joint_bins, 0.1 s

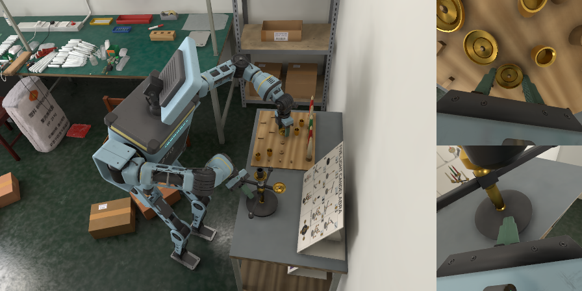R joints 106 -15 -128 92 -141 97 -39, 463 49 32, 81 -24 -53, -29 -96 -1, 0. L joints 95 76 -94 93 -95 70 -107, 438 505 30, 0 0 -100, 82 -57 0, 56. Torso joints 443. Base. Camera 950 -772 1445, -41 54 -73, 86 49 -12

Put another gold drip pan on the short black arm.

128 128 128 128 128 128 128 0 129 128 128 129 128 129 128 98 128 128 128 128
